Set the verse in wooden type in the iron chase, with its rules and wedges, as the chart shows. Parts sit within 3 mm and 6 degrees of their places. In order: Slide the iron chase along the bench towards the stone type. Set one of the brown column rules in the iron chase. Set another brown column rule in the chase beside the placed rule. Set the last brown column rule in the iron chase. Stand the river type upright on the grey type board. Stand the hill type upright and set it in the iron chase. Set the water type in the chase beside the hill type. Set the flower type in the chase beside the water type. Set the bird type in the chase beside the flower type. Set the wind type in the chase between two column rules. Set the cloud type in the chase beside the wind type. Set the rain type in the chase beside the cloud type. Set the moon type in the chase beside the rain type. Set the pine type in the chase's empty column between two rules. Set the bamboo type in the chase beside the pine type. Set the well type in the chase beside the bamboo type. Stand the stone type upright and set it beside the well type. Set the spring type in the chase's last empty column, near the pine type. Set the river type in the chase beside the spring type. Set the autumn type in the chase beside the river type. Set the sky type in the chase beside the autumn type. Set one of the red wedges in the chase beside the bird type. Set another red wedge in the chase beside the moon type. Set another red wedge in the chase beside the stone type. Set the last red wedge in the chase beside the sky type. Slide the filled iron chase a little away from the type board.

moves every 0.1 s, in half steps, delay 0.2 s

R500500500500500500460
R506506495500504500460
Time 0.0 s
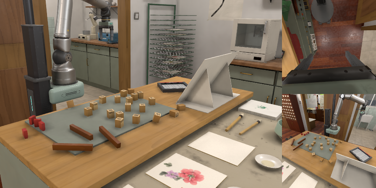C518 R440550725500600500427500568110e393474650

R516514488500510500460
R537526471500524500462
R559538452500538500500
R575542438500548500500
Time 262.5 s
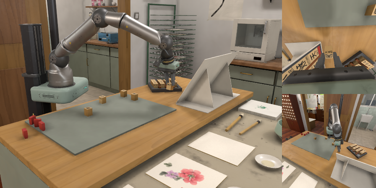C518 R546594583517596521421501561027e452509592

R528500615510454495500
R530498617510454497500
R530500615510456499500
R528500615512456499500
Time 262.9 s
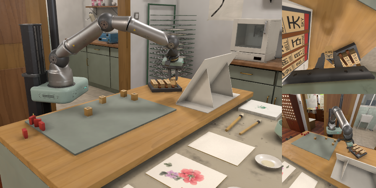C518 R554594612509593535403500525027e461517598

R525500609512458499500
R520502590510464499500
R516508568506474501500
R509526537504484500500
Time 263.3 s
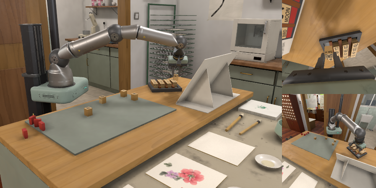C518 R559594633498590543400500496027e469529605

R505544516
R502540502
R500530500
R500516498
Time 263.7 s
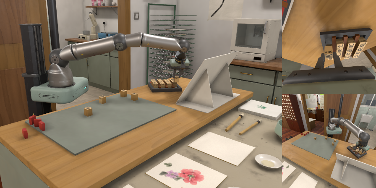C518 R561601640494589545401500486027e475542612

hold
R500502500
hold
hold
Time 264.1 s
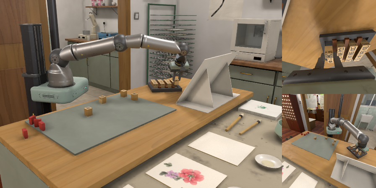C518 R561604640494589545401500486027e475543611

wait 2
R500502498498500500500
R500504496
R500506500
R500506502
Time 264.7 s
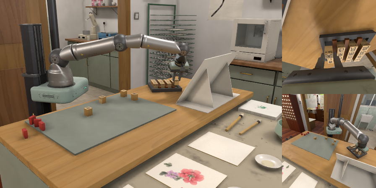C518 R561604640494590544401500486027e475543611

R496506502
R496508502
R498510502
R500512504
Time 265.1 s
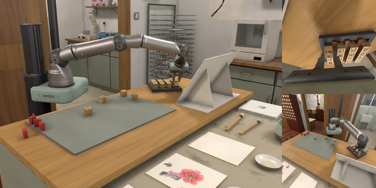C518 R561606640494590544401500486027e475542611

R500512504
R500512502
R500510500
R500510500
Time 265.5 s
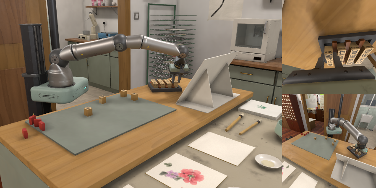C518 R561608641494590544401500486027e475543611

hold
hold
hold
hold
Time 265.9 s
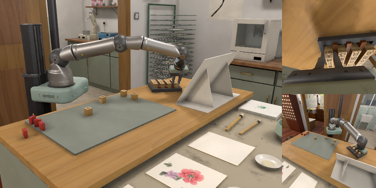C518 R561610641494590544401500486027e475544611

R500500500500500500510
R500500500500500500508
hold
hold
hold
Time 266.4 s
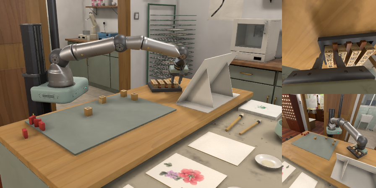C518 R561610641494590544401500486036e475544611

hold
R500480500
R498462498
R487458487498508500500
R474468474498516500500
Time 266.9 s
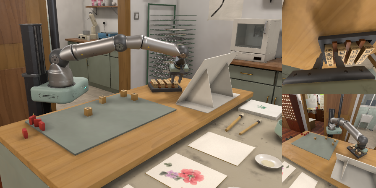C518 R561607641494590544401500486035e475543611

R454480456496526500500
R439494441494534499500e435386460
R426498427494542499500e427390466
R419502419494546501500
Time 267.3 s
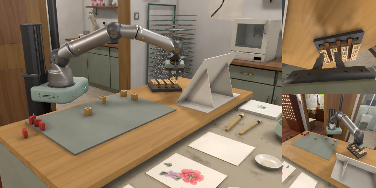C518 R553601634501591542400500502035e468526605

R413502414494548503500
R411502416494548503500
R411502416494548505500
R413502414494548505500
